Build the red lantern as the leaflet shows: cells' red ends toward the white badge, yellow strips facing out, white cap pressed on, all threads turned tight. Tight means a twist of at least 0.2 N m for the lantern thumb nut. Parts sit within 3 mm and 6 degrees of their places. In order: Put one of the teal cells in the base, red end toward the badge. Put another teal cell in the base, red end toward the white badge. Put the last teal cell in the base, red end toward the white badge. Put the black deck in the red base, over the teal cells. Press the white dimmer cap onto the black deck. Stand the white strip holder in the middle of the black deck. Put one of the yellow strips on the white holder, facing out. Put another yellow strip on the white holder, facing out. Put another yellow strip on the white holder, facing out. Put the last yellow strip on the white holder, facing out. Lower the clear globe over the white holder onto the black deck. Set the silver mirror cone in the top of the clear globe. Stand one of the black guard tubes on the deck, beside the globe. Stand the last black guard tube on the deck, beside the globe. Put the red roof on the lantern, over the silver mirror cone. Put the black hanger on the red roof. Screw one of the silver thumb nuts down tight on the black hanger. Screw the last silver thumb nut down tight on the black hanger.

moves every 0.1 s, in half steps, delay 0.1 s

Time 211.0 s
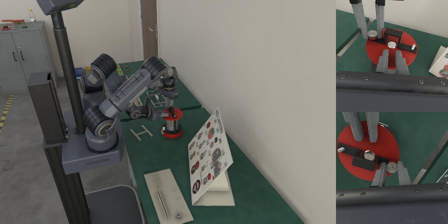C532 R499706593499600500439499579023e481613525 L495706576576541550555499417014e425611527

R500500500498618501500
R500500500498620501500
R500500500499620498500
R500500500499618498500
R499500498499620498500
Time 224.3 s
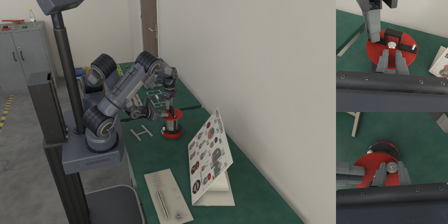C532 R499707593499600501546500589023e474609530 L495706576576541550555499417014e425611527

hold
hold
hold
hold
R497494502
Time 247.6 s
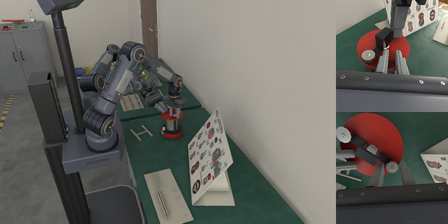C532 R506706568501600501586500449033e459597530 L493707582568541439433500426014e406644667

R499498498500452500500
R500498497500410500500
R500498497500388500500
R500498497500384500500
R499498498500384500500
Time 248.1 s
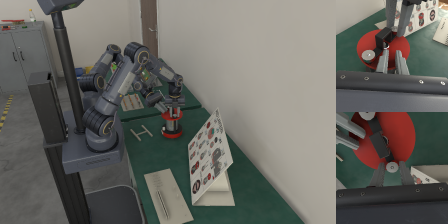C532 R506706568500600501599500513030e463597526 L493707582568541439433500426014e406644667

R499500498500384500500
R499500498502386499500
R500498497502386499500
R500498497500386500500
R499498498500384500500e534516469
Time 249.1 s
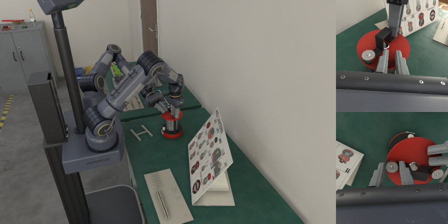C532 R507706569499600500436500577030e478602511 L493707582568541439433500426014e406644667

R498500497500386500500
R499500498499386498500
R499500498499386498500
R499500498500382500500e525526476
R499500498500384500500
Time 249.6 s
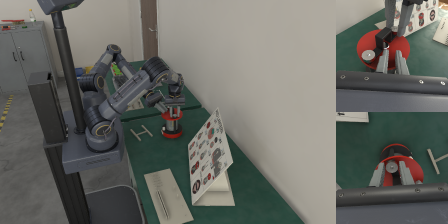C532 R506706568500600499402500480030e484607505 L493707582568541439433500426014e406644667

R499498498502386499500
R499498498502392499492
R499500498500434500500
R499500498500474500500
R499498498500496500500
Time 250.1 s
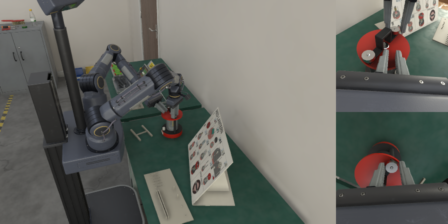C532 R506706568500600500449500414030e489612500 L493707582568541439433500426014e406644667

hold
R498498497500500500492
hold
hold
R499498498500508500500
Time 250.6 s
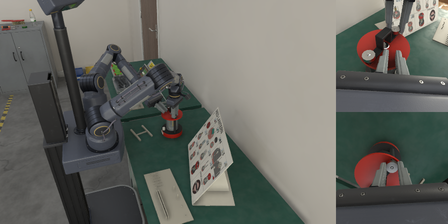C532 R507706568501600500449500414023e489612500 L493707582568541439433500426014e406644667

R499498498500548500500
R499500498500590500500
R499500498500612500500e485482517
R499500498500616500500
R499500498500614500500
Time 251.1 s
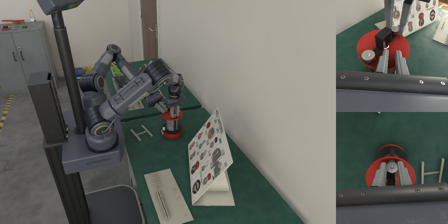C532 R507706568500600500407500463023e486609503 L493707582568541439433500426014e406644667

R499500498500616500500
R499500498501614502500
R499500498501616502500
R499500498501616502500
R499500498500616503500
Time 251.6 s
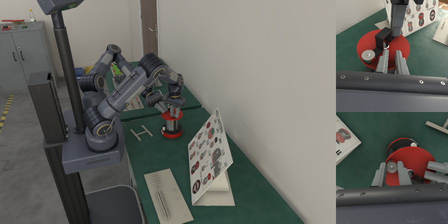C532 R506706568500600500423500564023e480604509 L493707582568541439433500426014e406644667

R499500498500616503500e480490520
R499500498500616500500
R499500498500616500500
R499500498500614500500
R499500498500618500500
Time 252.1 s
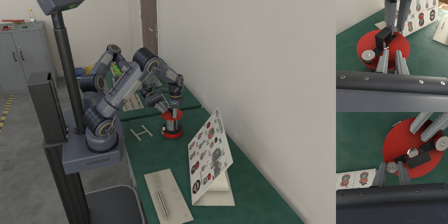C532 R506706568499600501519499598023e474600515 L493707582568541439433500426014e406644667

R499500498500618500500
R499500498500616500500
R499500498500616500500e478494527
R498500497500616503500
R498500497501616502500
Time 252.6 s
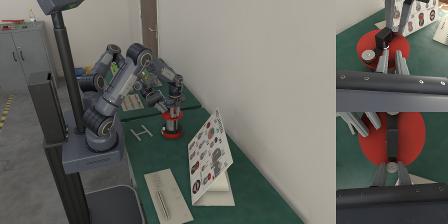C532 R507706569500600501595500530023e466597523 L493707582568541439433500426014e406644667

R498500497498614501500
R498500497498608501500
R499500498500566500500
R499500498500526500500
hold
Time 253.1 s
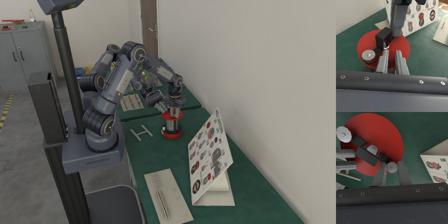C532 R507706569500600501586500449023e459597530 L493707582568541439433500426014e406644667

hold
R498500497500498500510
R498500497500498500507
hold
hold
R499498498
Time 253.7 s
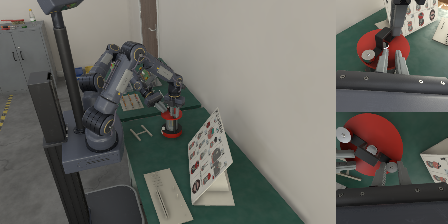C532 R506706568500600501586500449028e459597530 L493707582568541439433500426014e406644667

hold
R500498497500492500500
R500498497500452500500
R500498497500410500500
R500500497502390499500
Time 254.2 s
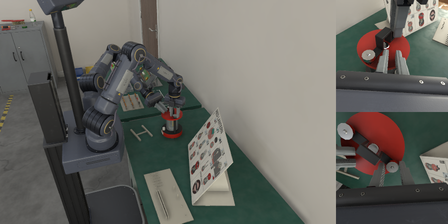C532 R506706568500600501593500462030e460597529 L493707582568541439433500426014e406644667

R499500498502386499500
R499498498500384500500
R499498498500386500500
R499500498500384500500e533512464
R499500496500384500500
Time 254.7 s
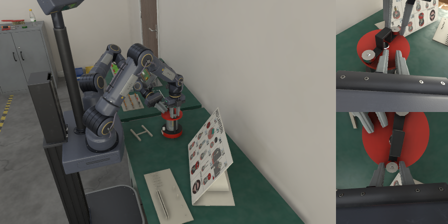C532 R506706569499600501579500561030e468598521 L493707582568541439433500426014e406644667

R500498497502384499500
R499498498502384499500
R499498498500386500500
R499500498500386500500
R499500498500386500500
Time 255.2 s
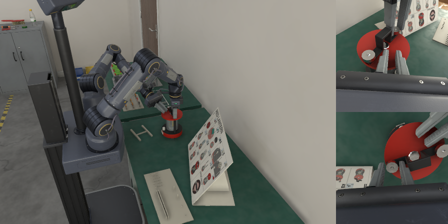C532 R506706568499600500483499599030e476601513 L493707582568541439433500426014e406644667

R499500498500386500500
R499498498502386499500
R499500498502386499500
R498500497499384498500e527522476
R498500497499384498500
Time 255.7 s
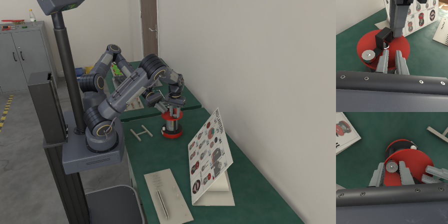C532 R506706569500600500406500534030e482605507 L493707582568541439433500426014e406644667

R500498497500386500500
R499498498500386500500
R499500498502384499500
R499500498502392499492
R499500498500430500500
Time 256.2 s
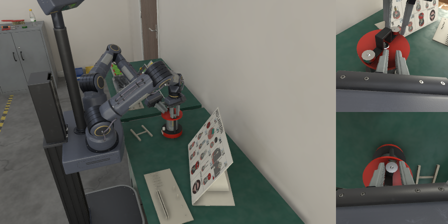C532 R506706568500600500425500434030e488611502 L493707582568541439433500426014e406644667

R499500498500474500500
hold
R499498498500500500492
hold
R499498498500510500500
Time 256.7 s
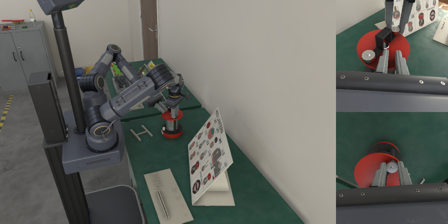C532 R507706568501600500450500414023e489613500 L493707582568541439433500426014e406644667

R499498498500548500492
R499498498500590500500
R499498498500612500500e485484517
R499498498500614500500
R499498498500616500500
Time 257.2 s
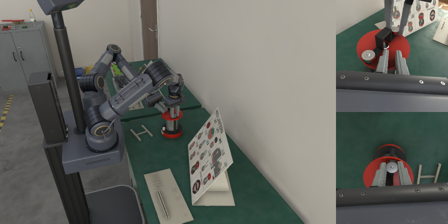C532 R506706568501600500412500453023e486610503 L493707582568541439433500426014e406644667

R499498498500618500500
R499498498501618502500
R499498498501614502500
R499498498500614503500
R499498498500614503500
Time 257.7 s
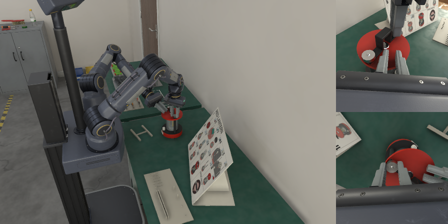C532 R506706568500600500417500556023e480604508 L493707582568541439433500426014e406644667

R499498498500618500500
R499498498500616500500
R499498498500614500500e480490520
R499498498500616500500
R499500498500616500500
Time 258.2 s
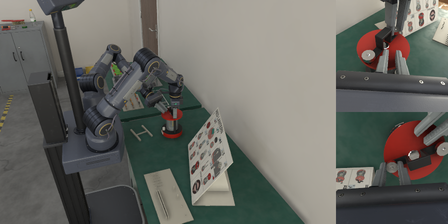C532 R506706568499600500508500600023e474600515 L493707582568541439433500426014e406644667

R499500498500614500500
R499500498501618502500
R499500498501616502500
R499500498500614500500
R498500497498614501500
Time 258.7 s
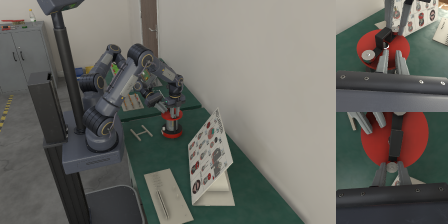C532 R506706569500600502592500540023e467598522 L493707582568541439433500426014e406644667

R498500497498618501500
R499500498498606501500
R499498498500566500500
R499498498500526500500
hold
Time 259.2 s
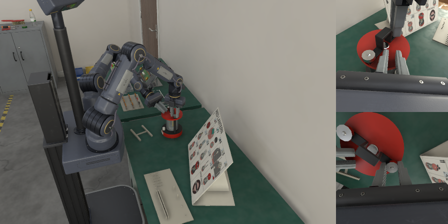C532 R507706568500600501587500450023e459597531 L493707582568541439433500426014e406644667

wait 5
R497498500500500500510
R497498500500500500507
hold
hold
R500498497500474500500e515500486
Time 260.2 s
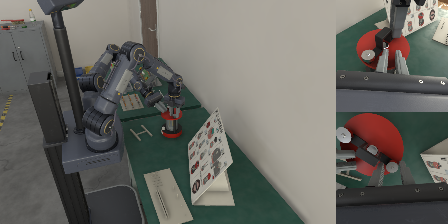C532 R506706569500600501586500449030e459597531 L493707582568541439433500426014e406644667

R500500497500430500500
R499500496500396500500
R498500497500386500500
R500498497502384499500
R500498497502384499500
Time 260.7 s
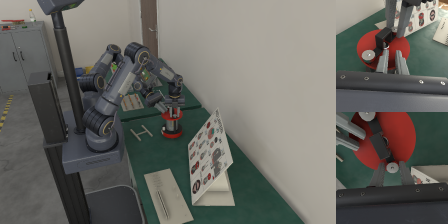C532 R506706569500600501599500512030e464597525 L493707582568541439433500426014e406644667

R499498498500384500500
R499500498500384500500
R499500498500384500500
R498498497500384500500e531514468
R499498498500384500500
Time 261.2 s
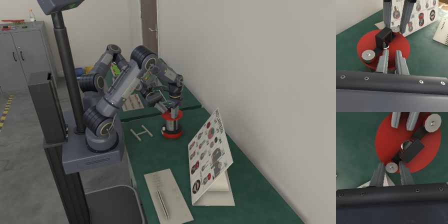C532 R506706569499600501537500593030e472599517 L493707582568541439433500426014e406644667

R500498497502386499500
R499500498500386500500
R499500498500386500500
R499500498500386500500
R499500496500382500500
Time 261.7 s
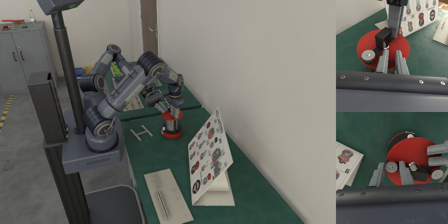C532 R506706569499600500436500577030e479603510 L493707582568541439433500426014e406644667

R499500498502384499500
R499498498502384499500
R499498498499384498500e525524476
R499500498499386498500
R499500498500386500500
